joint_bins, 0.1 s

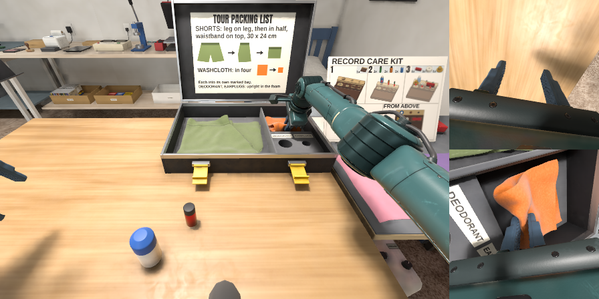R joints 85 5 -63 8 62 -60 -87, 758 -239 824, 47 1 -88, 88 -1 47, 14. L joints 78 100 -58 134 94 -87 -55, 333 381 939, 34 0 -94, -94 0 -34, 60. Torso joints 269. Base. Head 0 38. Camera 116 0 1210, 79 0 -62, 0 -100 0

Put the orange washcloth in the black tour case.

126 133 125 138 129 128 133 47 128 128 128 128 128 128 128 139 128 128 128 128 128 128
